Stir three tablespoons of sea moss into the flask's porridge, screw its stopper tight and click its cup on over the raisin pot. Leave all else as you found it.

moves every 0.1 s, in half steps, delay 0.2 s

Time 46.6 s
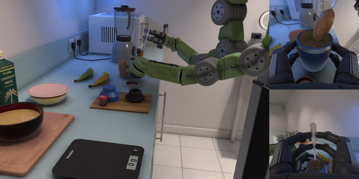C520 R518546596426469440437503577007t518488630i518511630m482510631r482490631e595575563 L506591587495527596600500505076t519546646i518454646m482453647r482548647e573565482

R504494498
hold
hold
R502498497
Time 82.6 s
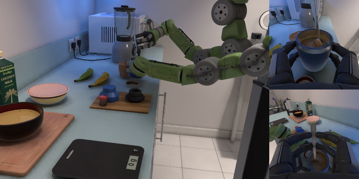C520 R501558579426531440438503578007t518488630i518511630m482510631r482490631e591569560 L506591586495527596600500505076t519546646i518454646m482453647r482548647e573564482

R497496528
R526528539
R545546533
R553548516
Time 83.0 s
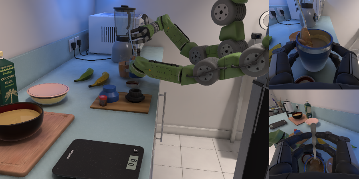C520 R497554582426531440438504578007t518488630i518511630m482510631r482490631e586566564 L506591586495527596600500505076t519546646i518454646m482453647r482548647e573564482

R537526490
R511498468
R481466459
R459446461e477494508 Le498494503
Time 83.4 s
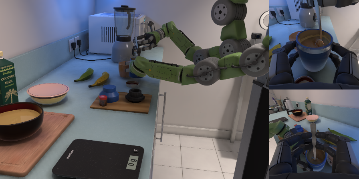C520 R505562584426531440438503579007t518488630i518511630m482511631r482490631e591570561 L506591586495527596600500505076t519546646i518454646m482453647r482548647e573564482

R457450481
R468466504
R498498526
R526528539
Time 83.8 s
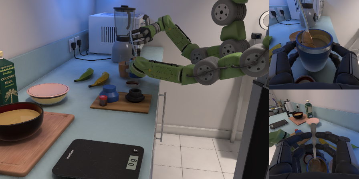C520 R495553579426531440438504578007t518488630i518511630m482510631r482490631e586567563 L506591586495527596600500505076t519546646i518454646m482453647r482548647e573564482

R545544533
R553548516
R537526490
R511496468
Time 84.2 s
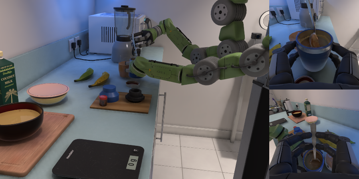C520 R502560585426531440438504578007t518488630i518511630m482510631r482490631e588569564 L506591587495527596600500505076t519546646i518454646m482453647r482548647e573564482

R481468459r500505497
R459448461
R458450479
R470466503
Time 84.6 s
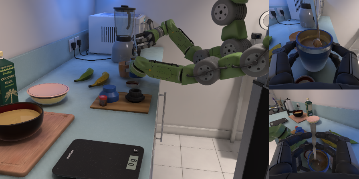C520 R500556578426531440438504578007t518488630i518511630m482510631r482490631e589569560 L506591586495527596600500505076t519546646i518454646m482453647r482548647e573564482

R497498528
R526528539
R545544533
R553548516
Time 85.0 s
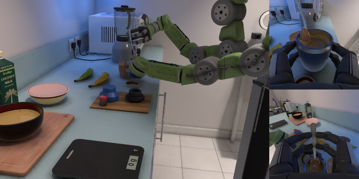C520 R497555582426531440438504578007t518488630i518511630m482510631r482490631e586567564 L506591586495527596600500505076t519546646i518454646m482453647r482548647e573564482

R537528490
R511498468
R481466459
R463450463
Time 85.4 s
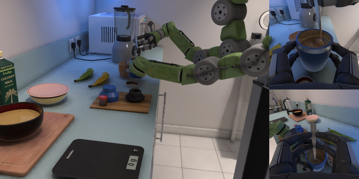C520 R505562584426531440438503579007t518488630i518511630m482510631r482490631e591570561 L506591586495527596600500505076t519546646i518454646m482453647r482548647e573564482

R475464490
R500486517499500502500
R522482528493500510500
R533466526486500519500
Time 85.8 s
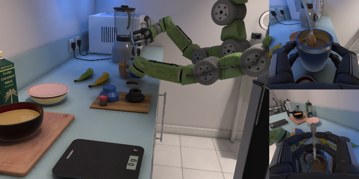C520 R499555580426531440438504578007t518488630i518511630m482510631r482490631e589568562 L506591586495527596600500505076t519546646i518454646m482453647r482548647e573564482

R543456526479500529500
R549458531475500534500
R553468536470500538500
R555480537468500541500
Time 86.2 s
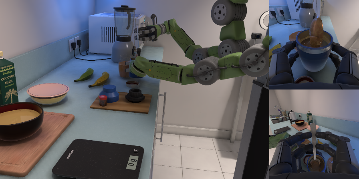C520 R506548586423511438438503578007t518488630i518511630m482510631r482490631e591569563 L506591586495527596600500505076t519546646i518454646m482453647r482548647e573564482

R550492534472500539500
R540500527478500531500
R524502515487500518500
hold
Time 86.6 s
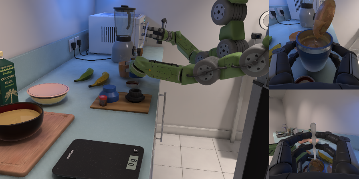C520 R516543594424476439437503578007t518488630i518511630m482510631r482490631e595573563 L506591586495527596600500505076t519546646i518454646m482453647r482548647e573564482

hold
hold
hold
R504498498
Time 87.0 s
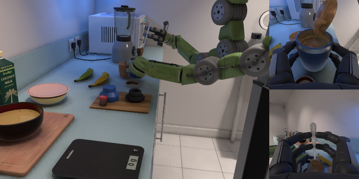C520 R518544596426470440437503578007t518488630i518511630m482510631r482490631e595574563 L506591586495527596600500505076t519546646i518454646m482453647r482548647e573564482

R504498498499500502500
hold
R505480496
R505454496
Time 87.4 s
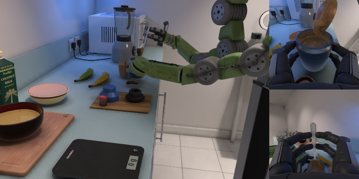C520 R518544596426469441437503577007t518488630i518511630m482510631r482490631e595574563 L506591586495527596600500505076t519546646i518454646m482453647r482548647e573564482

R502448497
R502458497
R504514498
R504592498
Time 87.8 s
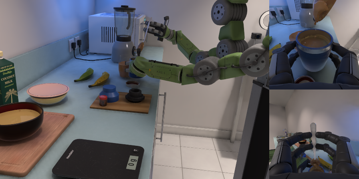C520 R518536596426469440437503577007t518488630i518511630m482510631r482490631e595573564 L506591586495527596600500505076t519546646i518454646m482453647r482548647e573564482

R504588498
R504520498
R504480498
R502478497
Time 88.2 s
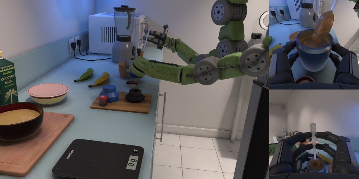C520 R518548596426469441437503578007t518488630i518511630m482510631r482490631e595576562 L506591586495527596600500505076t519546646i518454646m482453647r482548647e573564482

R502486497
R504492498
hold
hold
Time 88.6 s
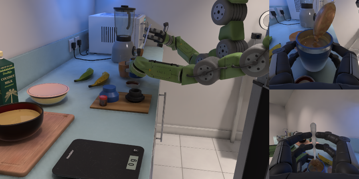C520 R518545596426469441437503577007t518488630i518511630m482510631r482490631e595575563 L506591586495527596600500505076t519546646i518454646m482453647r482548647e573564482

hold
hold
hold
hold
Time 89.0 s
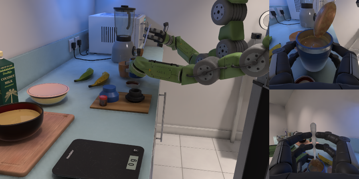C520 R518545596426469441437503577007t518488630i518511630m482510631r482490631e595575563 L506591586495527596600500505076t519546646i518454646m482453647r482548647e573564482

hold
hold
hold
hold
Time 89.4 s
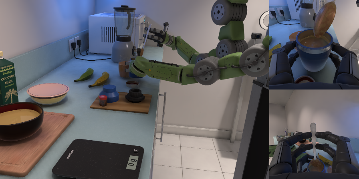C520 R518545596426469441437503577007t518488630i518511630m482510631r482490631e595575563 L506591586495527596600500505076t519546646i518454646m482453647r482548647e573564482

hold
R476488478518500479500
R448482455533500457500
R437494444539500449500
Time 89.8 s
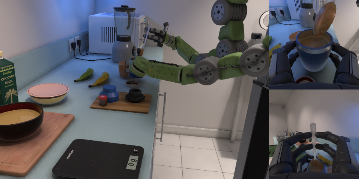C520 R517545595425472440437503577007t518488630i518511630m482510631r482490631e595575563 L506591586495527596600500505076t519546646i518454646m482453647r482548647e573564482

R434514445539500449500
R442532453533500457500
R452544460523500468500
R464540471513502482500
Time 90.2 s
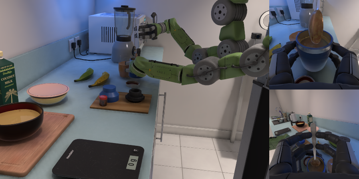C520 R502549583424522438437503578007t518488630i518511630m482510631r482490631e589568564 L506591586495527596600500505076t519546646i518454646m482453647r482548647e573564482

R475524484
R500496510
R525476533
R545492533
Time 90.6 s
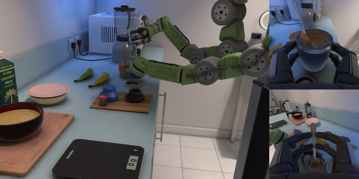C520 R496554581426531440438504578007t518488630i518511630m482510631r482490631e586568564 L506591586495527596600500505076t519546646i518454646m482453647r482548647e573564482

R551522518
R536544491
R512550469
R482532457
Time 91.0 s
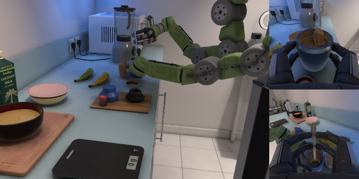C520 R504558585426531441439503579007t518488630i518511630m482510631r482490631e590569563 L506591587495527596600500505076t519546646i518454646m482453647r482548647e573564482

R461504459
R457472481
R468450504
R496446526500500500500
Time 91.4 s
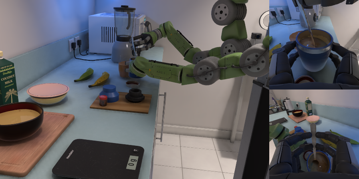C520 R499561578426531440438504578007t518488630i518511630m482510631r482489631e591572559 L506591586495527596600500505076t519546646i518454646m482453647r482548647e573564482

R526460539
R547490534
R553522516
R535542489
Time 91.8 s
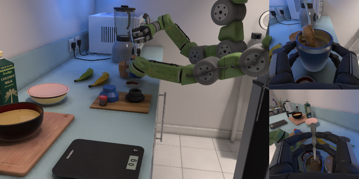C520 R500553585426531440438504579007t518488630i518511630m482510631r482490631e587567566 L506591587495527596600500505076t519546646i518454646m482453647r482548647e573564482

R511550468
R481532459
R459506461
R458474479
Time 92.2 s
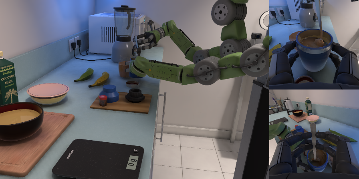C520 R504562582426531440438504579007t518488630i518511630m482510631r482489631e591570561 L506591586495527596600500505076t519546646i518454646m482453647r482548647e573564482

R469450505
R497446528
R526458539
R547490531
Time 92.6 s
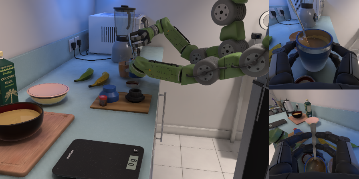C520 R495556580426531440438504578007t518488630i518511630m482510631r482489631e587569562 L506591586495527596600500505076t519546646i518454646m482453647r482548647e573564482

R553522516
R536542491
R511550468
R481534459
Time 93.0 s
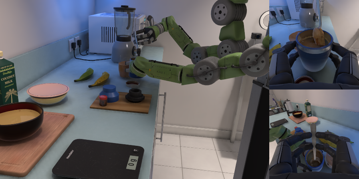C520 R504558585426531440438504579007t518488630i518511630m482510631r482489631e590569563 L506591586495527596600500505076t519546646i518454646m482453647r482548647e573564482

R459506461
R458472479
R470450503
R498448526
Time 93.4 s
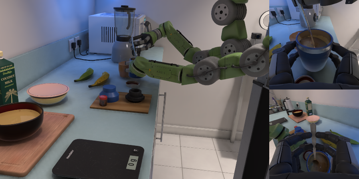C520 R497560578426531440438504578007t518488630i518511630m482510631r482489631e589570560 L506591586495527596600500506076t519546646i518454646m482453647r482548647e573564482

R525458538
R545490533
R551520518
R536544491
